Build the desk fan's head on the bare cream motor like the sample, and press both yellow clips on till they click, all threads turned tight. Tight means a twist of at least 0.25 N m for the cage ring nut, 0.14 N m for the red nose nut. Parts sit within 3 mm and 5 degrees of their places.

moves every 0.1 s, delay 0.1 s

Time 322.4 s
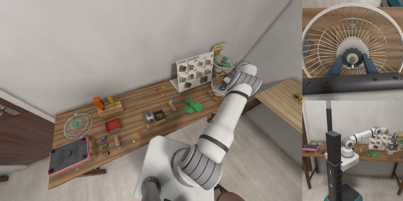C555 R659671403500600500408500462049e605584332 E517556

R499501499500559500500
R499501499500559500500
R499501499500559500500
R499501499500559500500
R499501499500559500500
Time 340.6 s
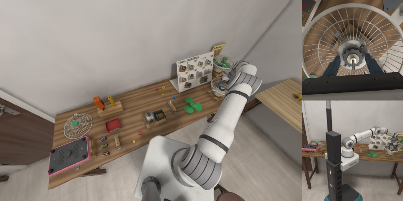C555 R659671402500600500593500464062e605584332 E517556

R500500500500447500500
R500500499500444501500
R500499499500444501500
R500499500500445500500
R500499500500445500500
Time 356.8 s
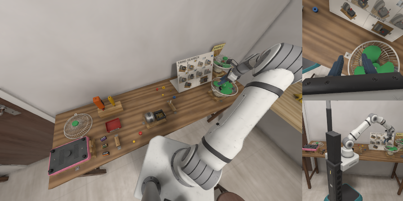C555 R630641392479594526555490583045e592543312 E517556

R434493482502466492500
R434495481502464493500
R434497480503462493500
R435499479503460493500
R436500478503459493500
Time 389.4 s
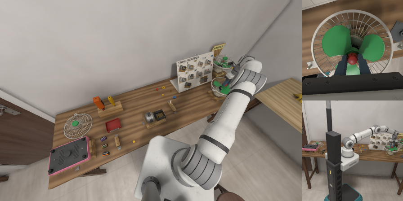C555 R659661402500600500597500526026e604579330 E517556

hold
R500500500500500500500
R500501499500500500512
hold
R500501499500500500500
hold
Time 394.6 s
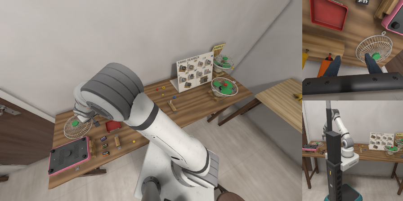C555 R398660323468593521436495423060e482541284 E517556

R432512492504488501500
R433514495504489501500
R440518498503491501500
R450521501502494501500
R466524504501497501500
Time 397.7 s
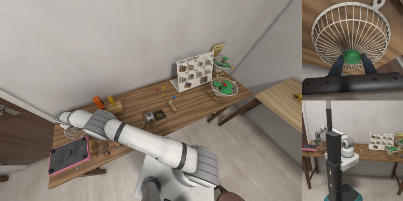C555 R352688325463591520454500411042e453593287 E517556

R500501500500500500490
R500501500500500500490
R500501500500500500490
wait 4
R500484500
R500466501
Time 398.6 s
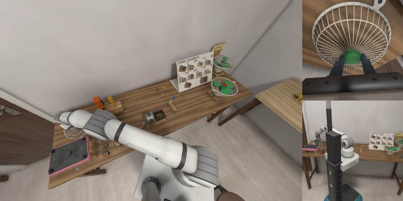C555 R352688324463591520454500411041e453593287 E517556

R501446503
R504438504500501500500
R507433508
R511433511500502500500
R517434514500502500500
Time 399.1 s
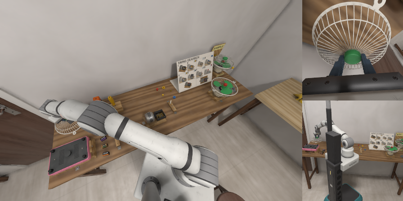C555 R354659327462590520453500412041e458576286 E517556

R522437516500503500500
R529440518500503500500
R535444519500504500500
R542449521500505500500
R548455521500505499500
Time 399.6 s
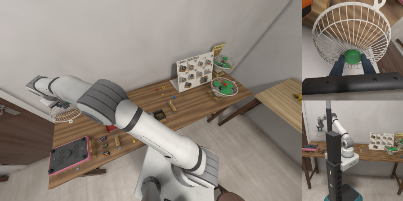C555 R368628336463590522448500414041e471554287 E517556

R553461521500505499500
R557466521500506499500
R560472520500507500500
R562477520500507500500
R564482519500508499500
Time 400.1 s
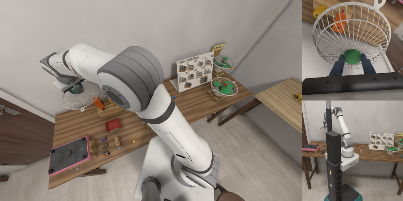C555 R396610347466590526439500420041e492534286 E517556

R566485519500508499500
R567489518500509499500
R567491518500509500500
R567494517500510500500
R568497517500510500500
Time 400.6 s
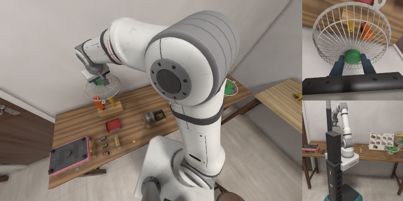C555 R430604356470590531428500430041e513521282 E517556

R568499516500511499500
R568500516500512499500
R568502515500512499500
R569503515500512500500
R569504515500513500500
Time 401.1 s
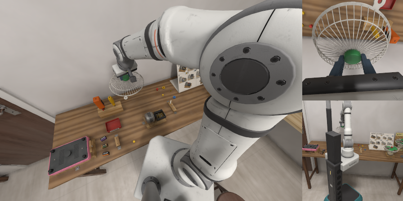C555 R465604364477590536416500446041e530515276 E517556

R568505515500514499500
R568507515500514499500
R569508515500515499500
R570508514500515499500
R569509514500515499500
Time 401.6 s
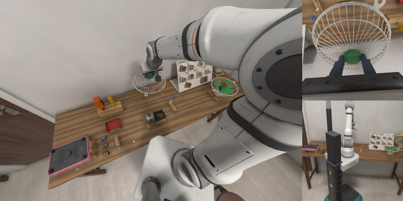C555 R501607372486591540405500468041e540513271 E517556

R568510514500516500500
R569511514500516500500
R569511514500516499500
R569511514500515499500
R569512514500515499500
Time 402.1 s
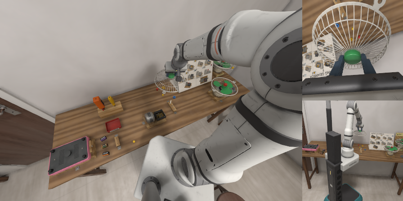C555 R536612378497591542400500495041e544513272 E517556

R569512514501515499500
R569513514500515499500
R569513513500514500500
R569514514500513500500
R569514514500513499500
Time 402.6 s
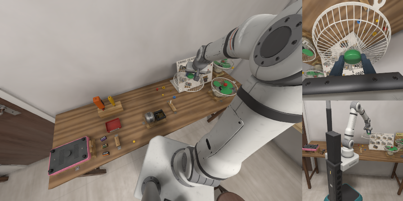C555 R571619385508591541402499520041e551515282 E517556

R569514513500513499500
R568515513500512499500
R569515514501511499500
R568515514501511499500
R568515514500510500500
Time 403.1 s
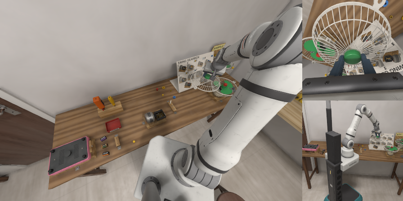C555 R606626391517591539408500540041e563521295 E517556

R568516514500509500500
R568516514500509500500
R567516514500508499500
R565516514500508499500
R562517514501507499500
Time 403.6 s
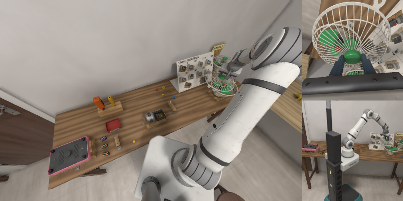C555 R640634398522591535415500553041e581534308 E517556

R550516512501505499500
R536514509500503499500
R520514505500502499500
R508515503
R502510501
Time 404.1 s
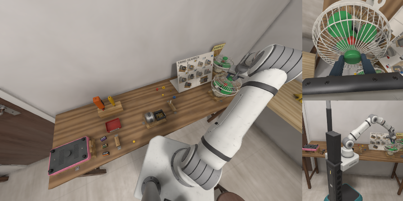C555 R659643403525591534420500559041e593547316 E517556

hold
R500500500
hold
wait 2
R499499499
R499499498
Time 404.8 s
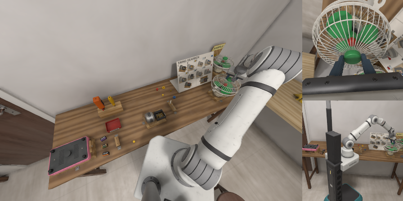C555 R660644403525591534420500559041e594549317 E517556

hold
R500499499
hold
hold
R500506500
R501512500500501501500
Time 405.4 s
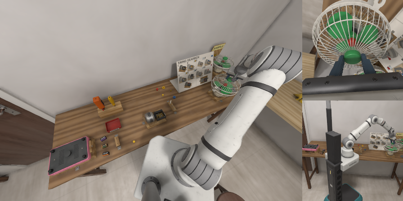C555 R659644402525591534420500559041e594548317 E517556

R501514501
R500511501
R499510500
R499510499
R500508499
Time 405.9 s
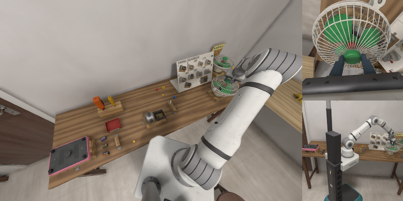C555 R660650403525591534420500560041e596551318 E517556

hold
R500501500500500500500
R500501500
hold
R500501500500500500515
hold
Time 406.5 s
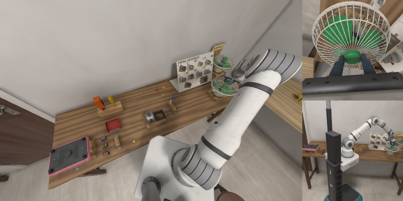C555 R660652403525591534420500560041e596552319 E517556

hold
hold
hold
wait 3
R497491496500500500478
R492481492499499500500
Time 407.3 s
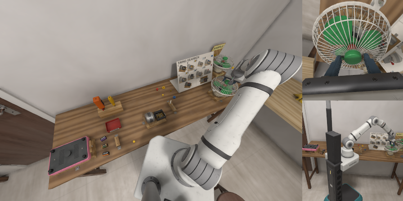C555 R660652403525591534420500560056e596552319 E517556

R483479487499497499500
R473484484498495497500
R458490480496491496500
R445492476495487495500
R437494473494483495500
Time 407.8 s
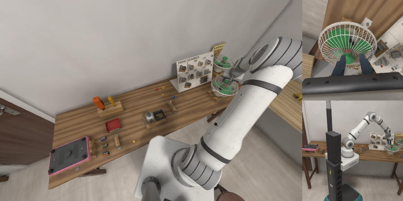C555 R645644394526591533415506552034e588541312 E517556

R435496474494481494500
R435498476493479493500
R434499477492477493500
R433500477492474493500
R433501477491473493500
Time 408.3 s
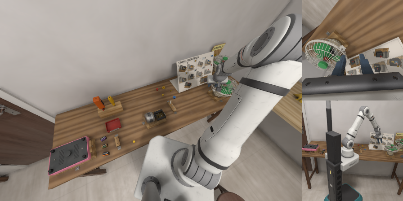C555 R612643381525591532404521516034e570526302 E517556

R434502477491471493500
R434503477491471492500
R434504477492470492500
R433505477492469492500
R433505476492468493500
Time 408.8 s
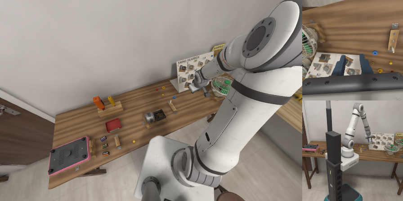C555 R578644369522592531413533463034e555519293 E517556

R434506475492468493500
R435507474493469493500
R435508473493469493500
R435508472494468493500
R435509471494468493500
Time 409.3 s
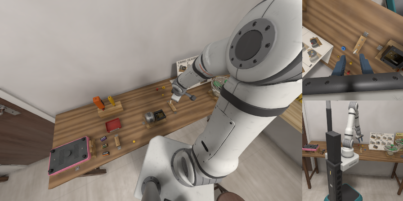C555 R545647355518594530452535420034e543516285 E517556

R436511469495468493500
R437512468495467494500
R439512466495467494500
R440513464495466494500
R441515462496465494500
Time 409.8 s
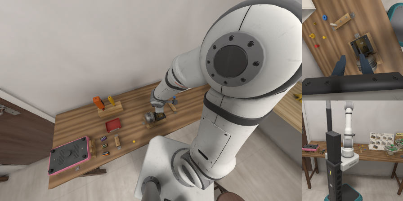C555 R513652338512594531508530405034e532516281 E517556

R443517460497464493500
R445519457497463493500
R447520456498461493500
R450522455498459492500
R453524454498457492500
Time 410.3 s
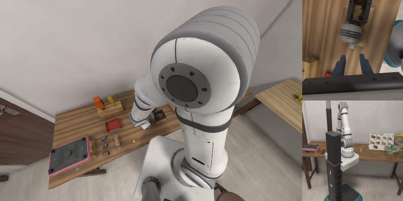C555 R486661317504594533569521430034e516519278 E517556

R459527455498456491500
R466529457499457491500
R477532465499462490500
R486533474499468491500
R494530486499480494500
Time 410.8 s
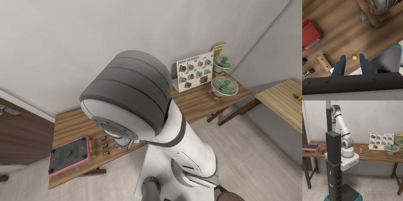C555 R470676296498595531600504494034e494528272 E517556

R498524495499491497500
R500513499
hold
R500500500
hold
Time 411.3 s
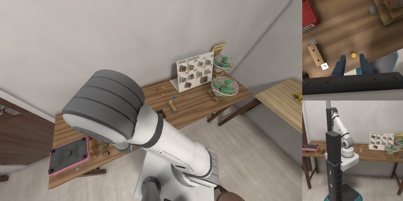C555 R469684293498596529600500507034e484535273 E517556

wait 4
R500500501
hold
hold
hold
R501510500
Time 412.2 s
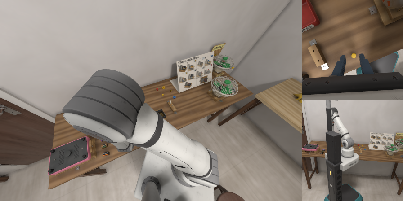C555 R469684294498596529600500507034e484536273 E517556

R502520500
R501526501
R500524501
R501520500
R501515499
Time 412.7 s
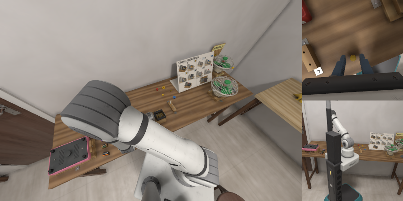C555 R470694294498596529600500507034e476544275 E517556

R500508500
hold
hold
R500499500500500500466
hold
hold
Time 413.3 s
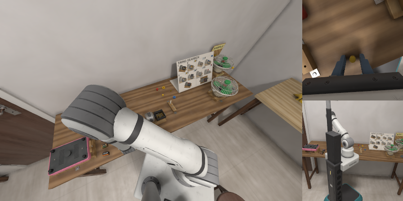C555 R470697294498596529600500507034e472548276 E517556

hold
hold
hold
hold
hold
R500484500
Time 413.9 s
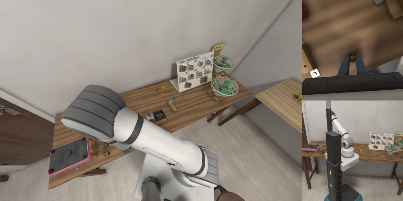C555 R470697294498596529600500507015e472548276 E517556

R500467502
R499454511500502501500
R498452523501504502500
R503455538501508502500
R514460548502512501500
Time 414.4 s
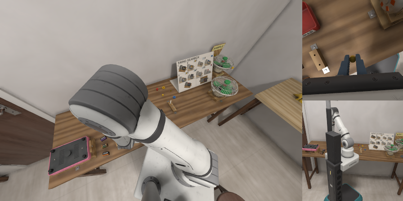C555 R469681298497595530600502504015e487533275 E517556

R529467552501515499500
R540472550500516498500
R549475545499517498500
R555477540499517498500
R560479534500517498500
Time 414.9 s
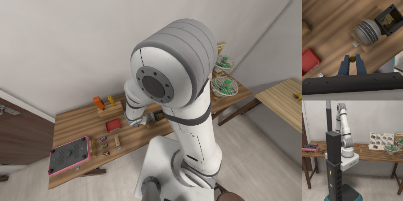C555 R484664323504595530598502479015e511522283 E517556

R562481530500518498500
R563481527500518499500
R564482526499518499500
R566483524499518499500
R566484522500517499500
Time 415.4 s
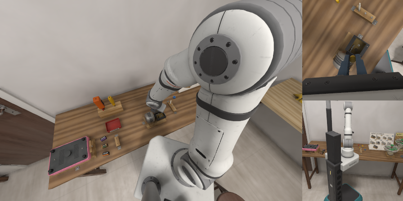C555 R515654339514596525586501450015e530517283 E517556

R567484521500517498500
R567485520500517498500
R568486520500516499500
R568487521500515499500
R568489521500514499500
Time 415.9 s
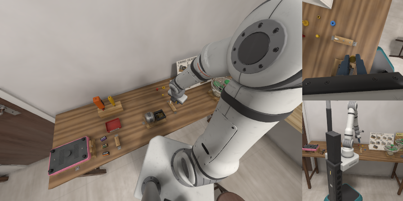C555 R549646350521596520568501426015e543515282 E517556

R567490522500514498500
R567492523500512498500
R566493523500511499500
R566496525500510499500
R566498528500508499500
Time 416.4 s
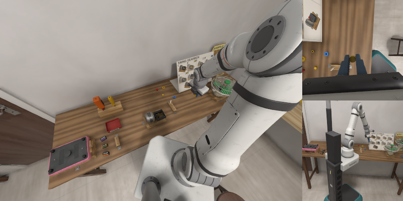C555 R583641361525596515549501413015e554518289 E517556

R564501530499507499500
R563504532499506499500
R560509535500504499500
R555514537500503499500
R544518534
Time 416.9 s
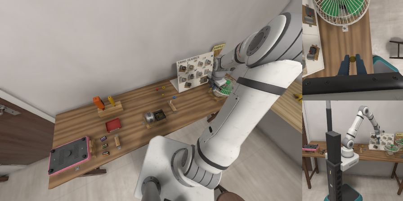C555 R615641377526596511538500408015e569527304 E517556

R531520528
R516521517
R506520508
R500513502
R499505501
